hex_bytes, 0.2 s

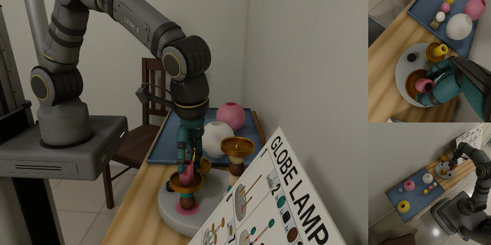R -3 285 467, -15 90 -41, 34 44 83, 41, tips 13 12 104, 18 66 105, 4 66 106. Base. Camera 410, -1 38 93, 100 3 0

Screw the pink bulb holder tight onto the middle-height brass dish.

8077F78058045C833B7E3800800800800800800800800800800800800
